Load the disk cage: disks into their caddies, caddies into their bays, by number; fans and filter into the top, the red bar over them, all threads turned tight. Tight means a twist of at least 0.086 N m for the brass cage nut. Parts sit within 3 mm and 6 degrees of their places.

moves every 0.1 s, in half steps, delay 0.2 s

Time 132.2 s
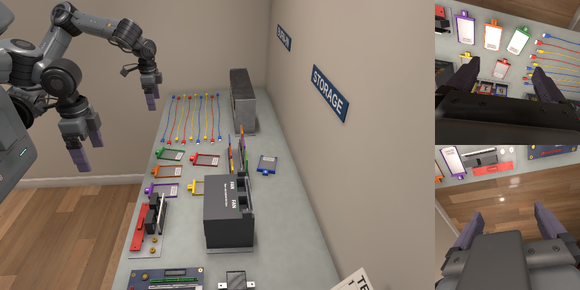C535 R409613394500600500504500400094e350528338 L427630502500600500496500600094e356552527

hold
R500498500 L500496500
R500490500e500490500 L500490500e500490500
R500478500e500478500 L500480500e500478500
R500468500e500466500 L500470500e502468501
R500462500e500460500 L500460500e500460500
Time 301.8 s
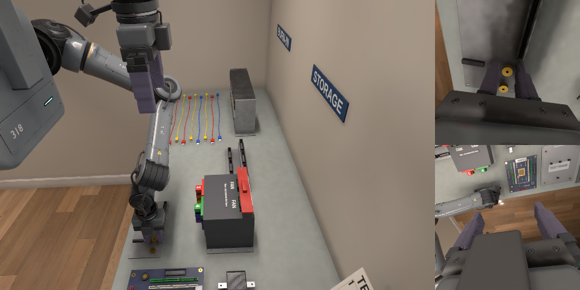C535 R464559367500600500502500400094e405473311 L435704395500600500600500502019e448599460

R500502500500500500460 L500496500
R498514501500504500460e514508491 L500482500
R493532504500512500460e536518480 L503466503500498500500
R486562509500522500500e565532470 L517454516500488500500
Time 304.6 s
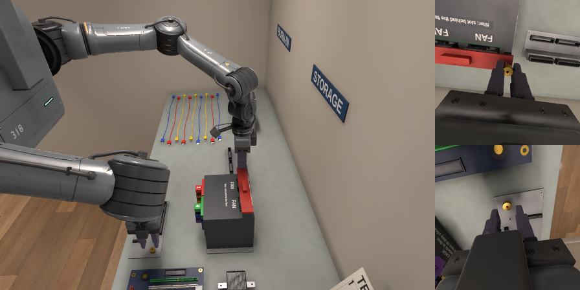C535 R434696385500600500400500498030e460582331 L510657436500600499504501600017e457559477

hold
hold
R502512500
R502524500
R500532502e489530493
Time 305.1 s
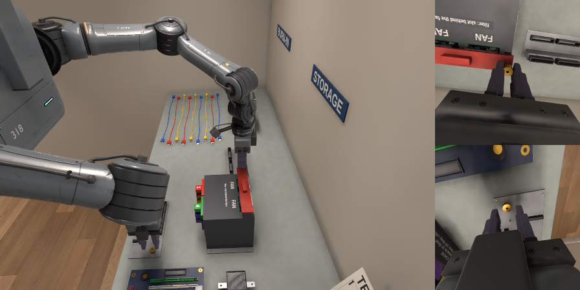C535 R435698385500600500400500498030e459583331 L510657436500600499504501600017e457559477

R500532502e485538486
R500522498e488526489
R502508499500500500470
hold
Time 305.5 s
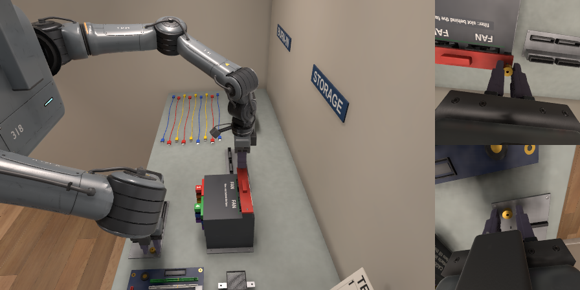C535 R435704385500600500400500498030e457590330 L510657436500600499504501600017e457559477

R500500500
hold
hold
hold
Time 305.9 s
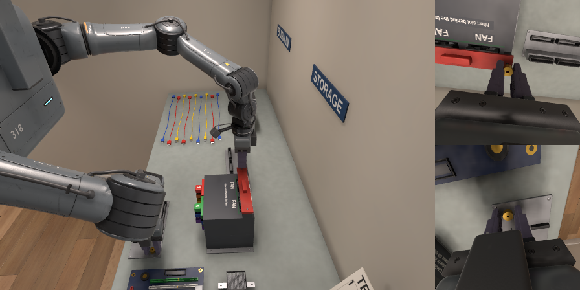C535 R435704385500600500400500498017e457590329 L510657436500600499504501600017e457559477

R500498500
R502482500
R506464501
R526446502500496500500
R549434502500492500500
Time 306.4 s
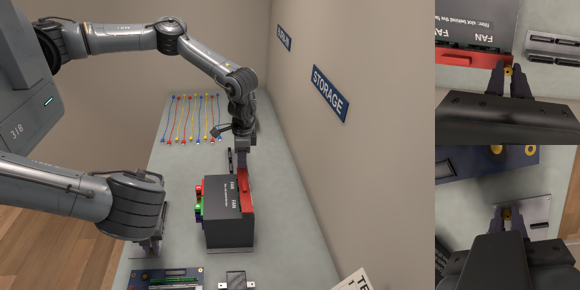C535 R435701385500600500400500498017e458587329 L510657436500600499504501600017e457559477

R571422505500488500500
R583414506500484500500
R589410505500484500500
R591412506500484500500
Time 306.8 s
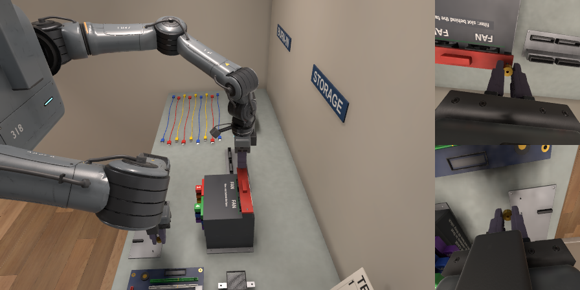C535 R447686386500600500400500490017e462573325 L510657436500600499504501600017e457559477

R596418505500482500500
R599424506500480500500
R607434508500478500500
R613444509500476500500
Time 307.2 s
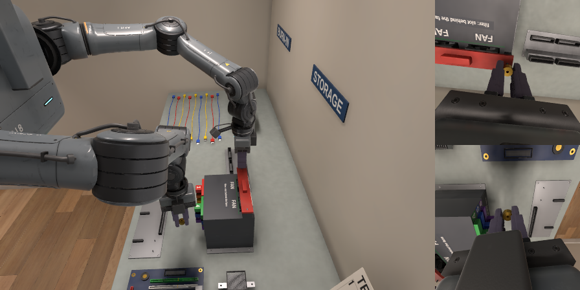C535 R468667387500600501403500477017e465558323 L510657436500600499504501600017e457559477

R617458508498476500500
R620470506498474500500
R610478506500476498500
R591488506500480498500
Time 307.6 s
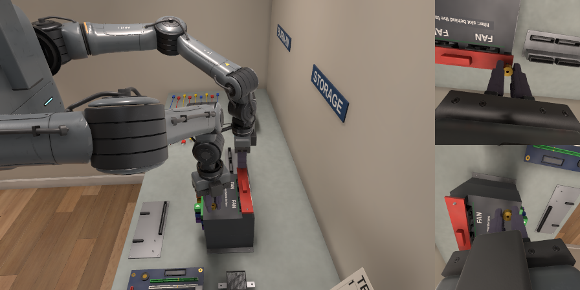C535 R493656388499600500408499460017e465551332 L510657435500600500504500600017e457559477

R563508503500486498500
R536522503500492498500
R515520499
R504510499500498500500
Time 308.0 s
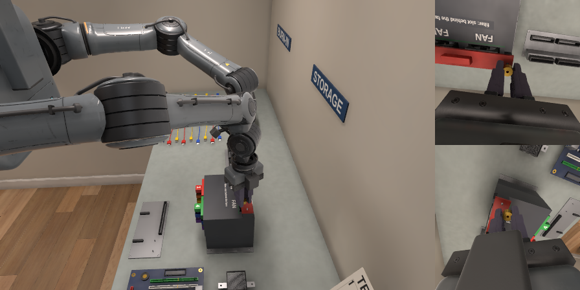C535 R510655389500600500415500448017e463554341 L510657436500600500504500600017e457559477

hold
hold
hold
R500504500 L499504498
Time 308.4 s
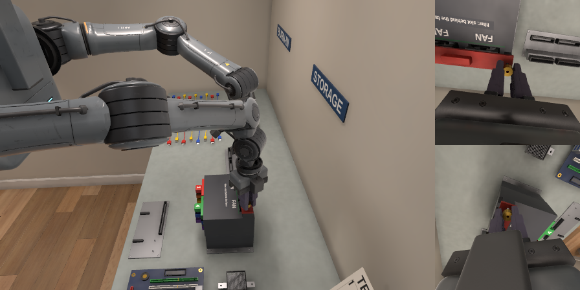C535 R511657389500600500415500447017e463555342 L510657436500600499504501600017e457559477

R500510502 L499510498
R498512501 L498512500
R500508500 L500508500
R500506498 L502508500
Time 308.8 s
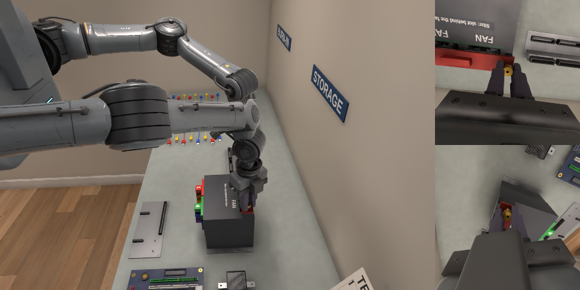C535 R511659390500600500415500447017e463556343 L510659435500600499504501600017e457560477

R500506500 L500508500
R500506500
R500504500 L500502500
hold
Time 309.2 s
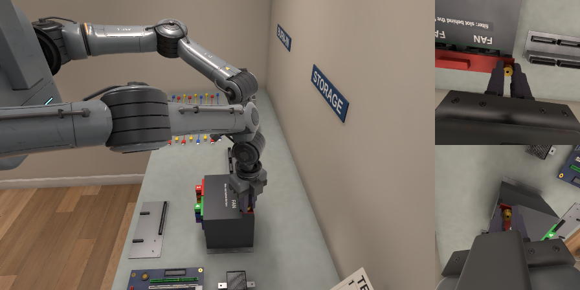C535 R511660389500600500415500447017e463557343 L510660435500600500504500600017e457561476

hold
R500502500500550500500 L500502500500550500500
R500502500500600500500 L500502500500600500500
R500502500500618500500 L500502500500618500500e507470487
R500502500500620500500 L500502500500618500500
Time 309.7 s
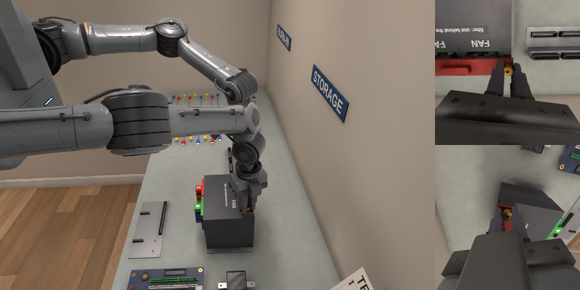C535 R511660389500600500402500481017e463560342 L510660435500600500539500592017e457559476

R500502500500618500500 L500502500500618498500
R500502500500618500500 L500502500500620498500e503470486
R500502500500618500500 L500502500500620500500
R500502500500620500500 L500502500500618500500
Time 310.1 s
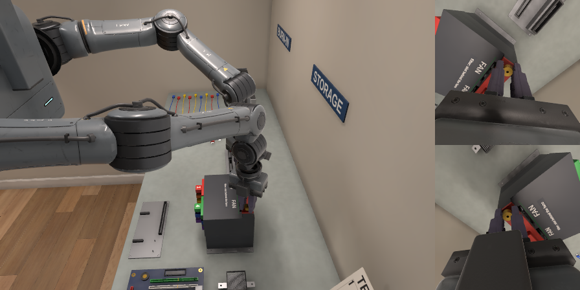C535 R511660389500600500424500565017e462565341 L510660435500600500596500527017e459552473

R500502500500618500500e499514496 L500502500500618500500e501492494
R500502502500618500500e500502498 L500502500500618500500e502502499
R500502502500618500500e500502502 L500502500500618500500e501502502
R500502502500618500500e499504504 L500502500500618500500e502502500
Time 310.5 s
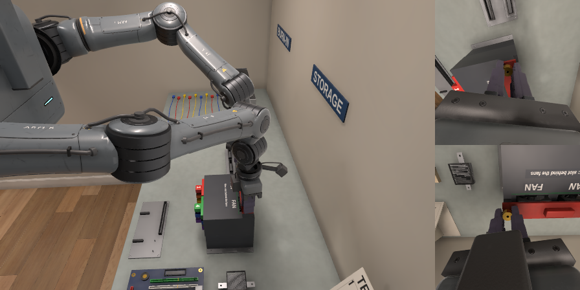C535 R511660389500600500503500600017e462568340 L510660435500600500581500441017e459549471

R500502502500618500500e500500502 L500502500500618500500e502502500
R500502502500618500500e500500502 L500502500500618500500e502502500
R500502502500620500500e500500502 L500502500498620500500e501502502
R500502502500618500500e500500502 L500502500498618500500e501502502
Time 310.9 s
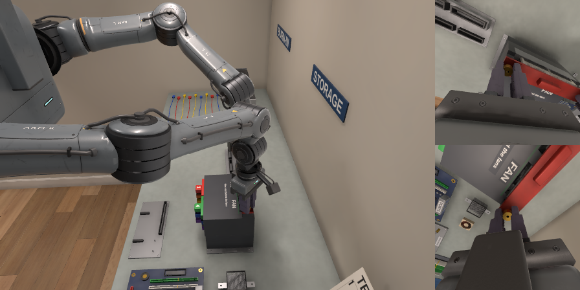C535 R511660389500600500580500560017e462568341 L510660435500600500505500400017e459549471

R500502502500618500500e498498500 L500502500500618500500e502502500
R500502502500618500500e498500500 L500502500500618500500e502502500
R500502502500618500500e498500500 L500502500500618500500e501504502
R500502502500618500500e498500500 L500502500500618500500e502500500
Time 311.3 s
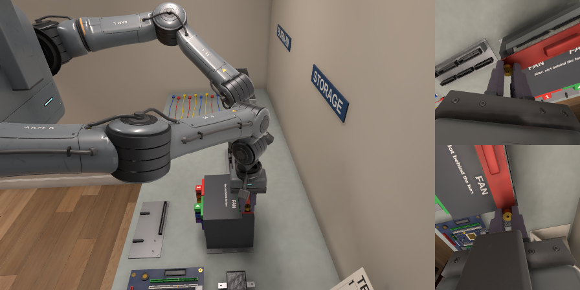C535 R511660389500600500597500474017e462568341 L510660435500600500425500434017e459549471

R500502502500618500500e498500500 L500502500498618500500e502498500
R500502502502610500500 L500502500500610500500e501502504
R500498502500568500500e500500502 L500498500500570500500
R500494502500524500500 L500494500e499504506
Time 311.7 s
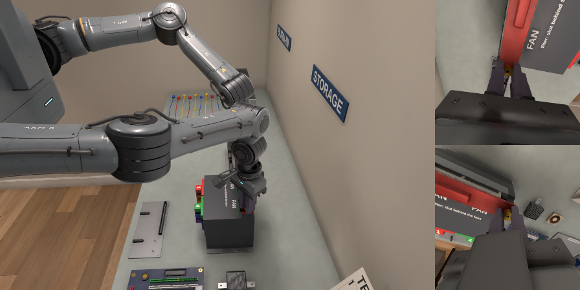C535 R511660389500600500542500409017e462569340 L510660435500600500401500515017e459549471

hold
hold
R500498502500500500510e500488498 L500498500500500500510
R500500502500492500508e501484502 L500500500500492500508
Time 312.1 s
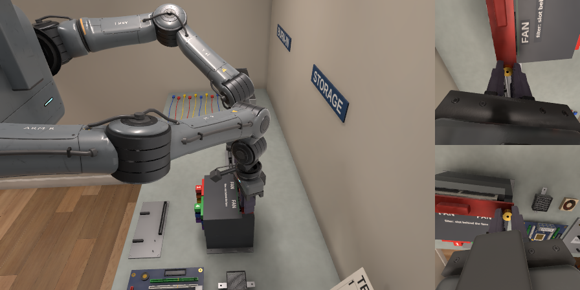C535 R511660389500600500532500405017e462568341 L510660435500600500403500526017e459550471

R500500500500452500500e502480500 L500502500500452500500
R500500500500408500500 L500502502500410500500
R500502498500390500500 L500502502500390500500
R500500500500388500500 L502500500500388500500
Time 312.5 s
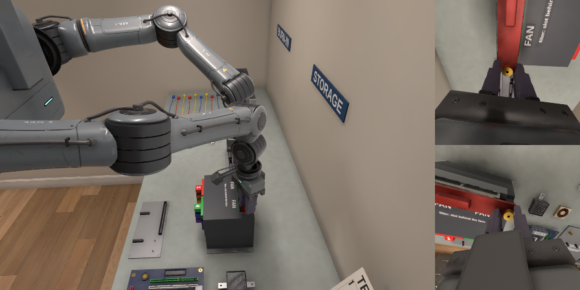C535 R511660389500600500563500423025e463564341 L510661435500600500400500491027e458553473

R500500498500388500500 L500500498500386500500
R500500500500388500500 L500500500500386500500
R502500500500388500500 L500500500500388500500
R500500502500386500500 L500500500500388500500
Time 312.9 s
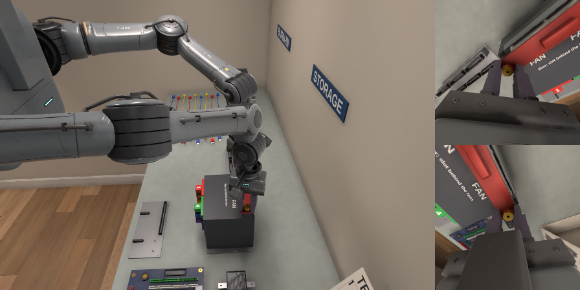C535 R511660389500600500600500496025e463559342 L510661435500600500442500419025e457560476

R500500500500386500500e499484506 L500500500500386500500
R500500500500388500500e500494498 L500500500500386500500e496510501
R500500500500388498500e503500497 L500500500500388500500e502502499
R500500500500388500500e501500496 L502500499500388500500e499496496
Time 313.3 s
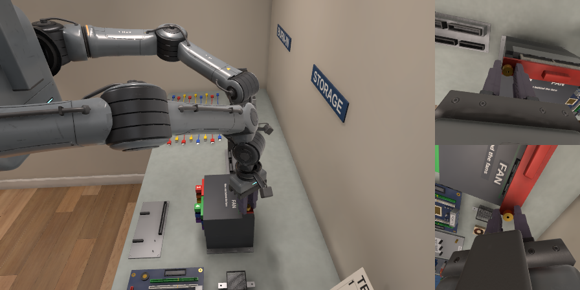C535 R511661389500600500568500573025e463556343 L510661435500600500523500403025e457564477

R500500500500388500500e502500500 L500500500500388500500
R500500500500388500500e500498500 L500500500500388500500e500500500
R502498500500386500500e500500498 L500500500500386500500e501496496
R500500500500386500500e500502498 L500500498500388500500e500500498
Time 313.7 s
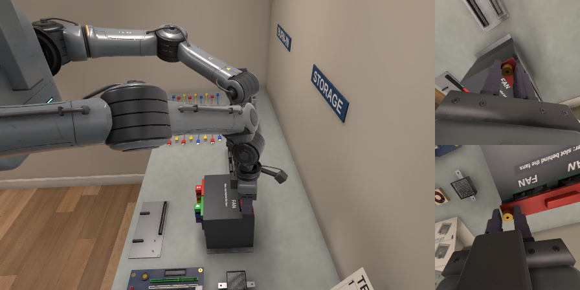C535 R511661389500600500489500599025e463556343 L510661435500600500589500454025e456564477

R500500498500388500500e500500498 L500500500500388500500e500500500
R500500500500388500500e500498500 L500500502500386500500e500502500
R500500500500388500500e500496502 L500498500500386500500e500498500
R500500500500386500500e500500500 L500500500500388500500e500500500
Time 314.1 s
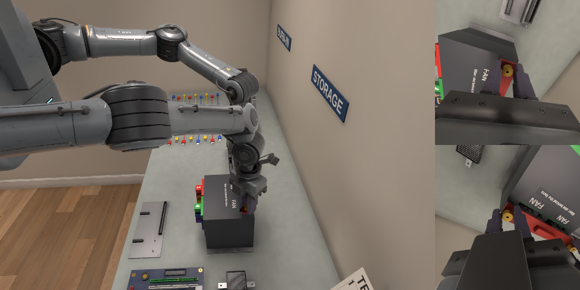C535 R511660389500600500418500557025e463556343 L510661435500600500593500537025e457564477

R500500500500386500500e500502500 L500502500500388500500e500502500
R500500500500396500489e500500500 L500500500500396500489
R500500500500434500500 L500500500500434500500
hold
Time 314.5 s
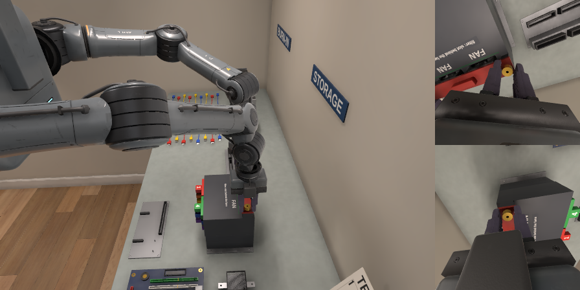C535 R511660389500600500403500477025e463556343 L510660435500600500536500593025e456565477

L500500500500496500500
L500500500
hold
R500500500500508500500 L500500500500508500495
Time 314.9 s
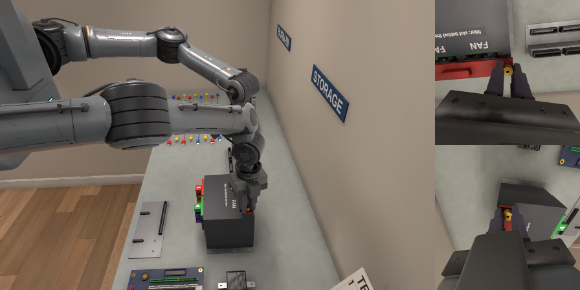C535 R511660389500600500405500468017e463555343 L510661435500600500525500597017e456566477

R500500500500548500495 L500500500500548500500
R500500500500590500500 L500500500500590500500e505474495
R500500500500608500500 L500500500500610500500
R500500500500612500500 L500500500500612500500
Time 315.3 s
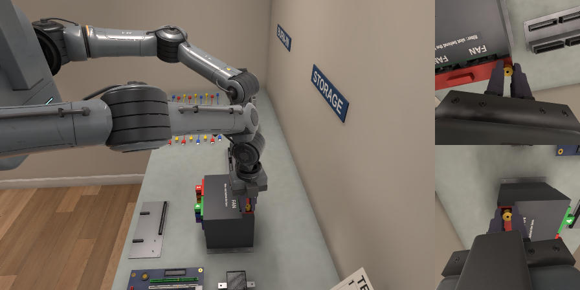C535 R511660389500600500400500502017e463558343 L510661435500600500557500582017e457563476

R500500500502612500500 L500500500500612500500
R500500500502612500500 L500500500500614500500
R500500500500614500500 L500500500500614500500e507472489
R500500500500614500500e500514500 L500500500500612500500
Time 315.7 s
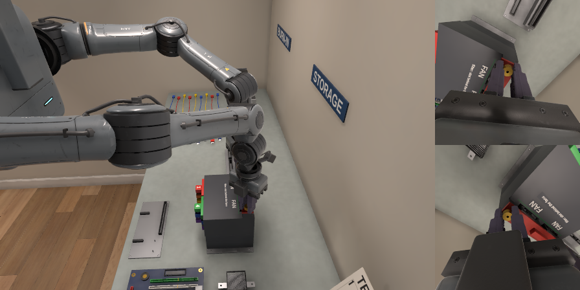C535 R511660389500600500436500577017e463564341 L510661435500600500599500510017e458558475

R500500500500612500500e500502500 L500500500500612500500
R500500500500612500500e498500500 L500500500500614500500
R500500500500612500500e500502500 L500500500500612498500e504488491
R500500500500614500500e500502500 L500500500500612498500e502500499
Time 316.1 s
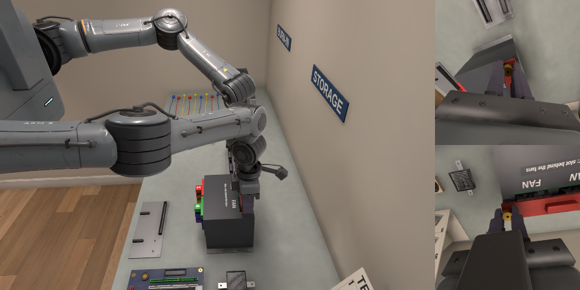C535 R511660389500600500516500599017e463566341 L510661435500600500573500431017e459552472

R500500500502612500500e502498499 L500500500500612500500e499502504
R500500500502612500500e502498499 L500500500500612500500e499502504
R500500500500614500500e500502500 L500500500500614500500e500502500
R500500500500614500500e500502502 L500500500500614500500e498500501
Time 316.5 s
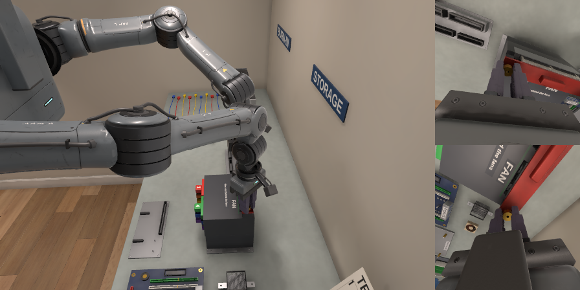C535 R511660389500600500585500553017e463566341 L510661435500600500496500400017e459552472

R500500500500612500500e500500502 L500500500500612500500e498500501
R500500500500612500500e500500502 L500500500500612500500e498498501
R500500500500614500500e500502500 L500500500500614500500e500498500
R500500500500614500500e500502500 L500500500500614500500e500500500
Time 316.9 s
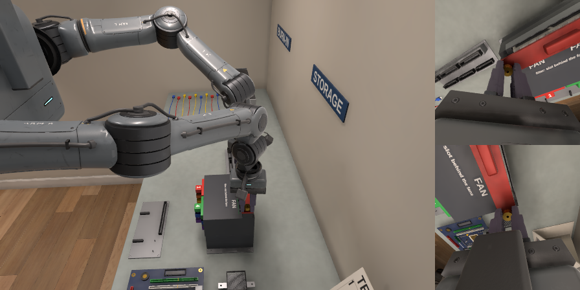C535 R511661389500600500596500470017e462566341 L510661435500600500422500437017e459552472

R500500500500612500500e500498500 L500500500500612500500e500502502
R500500500500604500500e500500500 L500500500500604500500
R500500500500566500500 L500500500500566500500
L500500500500524500500
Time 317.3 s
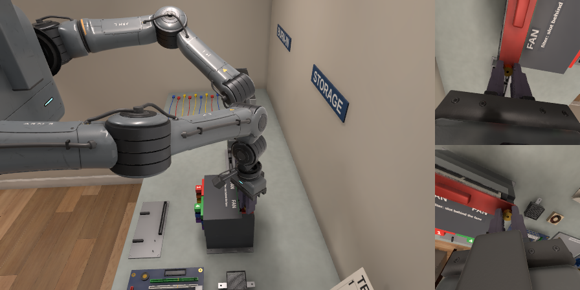C535 R511661389500600500542500409017e463566341 L510661435500600500401500515017e459551472

R500500500500504500500
hold
hold
R500500500500500500510 L500500500500500500510
R500500500500500500508 L500500500500500500508
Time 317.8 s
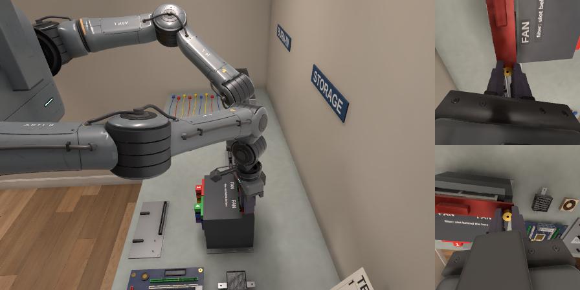C535 R511661389500600500532500405017e462567341 L510661435500600500403500526017e459550471

hold
hold
hold
hold
R500500500500492500500 L500500500500492500500
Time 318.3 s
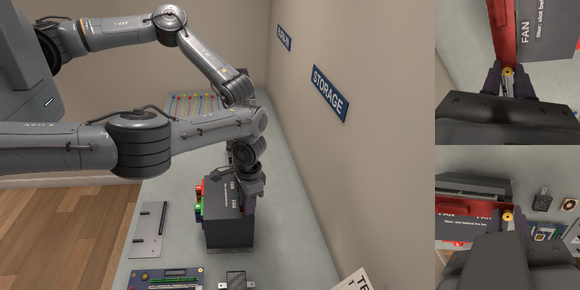C535 R511661389500600500532500405025e462567341 L510661435500600500403500526025e459550471

R500500502500452500500 L500500500500452500500
R500500502500410500500e500474502 L500500500500410500500
R500500500500390500500 L500500500500392500500
R500500498500388500500 L500500500500388500500
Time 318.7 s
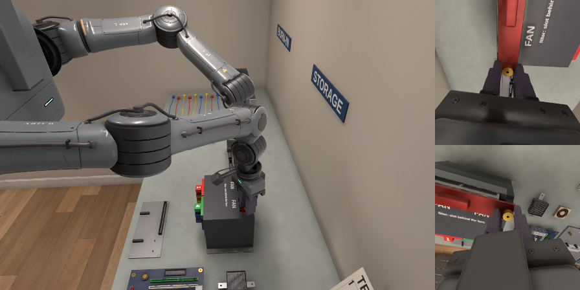C535 R511661390500600500563500422025e463564341 L510661435500600500400500491025e459553473

R500500500500388500500 L500500500500388500500
R500500500500386500500 L500500502500386500500
R500500500500388500500 L500500500500386500500
R500500500500388500500 L500500498500388500500
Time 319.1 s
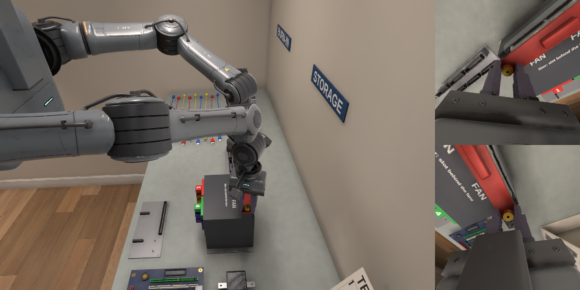C535 R511661389500600500600500497025e463559342 L510661435500600500442500419025e457559476

R500498500500388500500e501488504 L500500500500388500500
R500498500500388500500e500500498 L500500502500388500500e497512503
R500502500500388500500e500504498 L500500500500388500500e500504498
R500500500500386500500e500500500 L500500498500388500500e500500500
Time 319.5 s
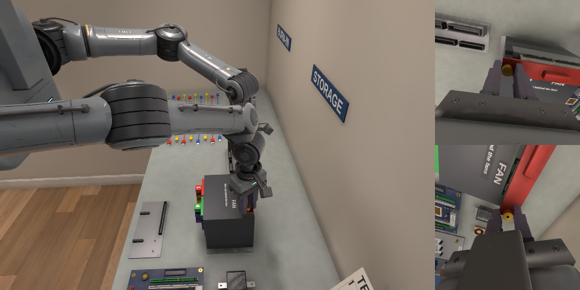C535 R511661389500600500568500573025e463556343 L510661436500600500523500403025e456564477

R500500500500386500500e500498500 L500500500500386500500e500500500
R500500500500388500500e500502498 L500500500500386500500e500500498
R502500500500388500500e500502498 L500500498500388500500e499498496
R500500500500386500500e500500500 L500500500500388500500
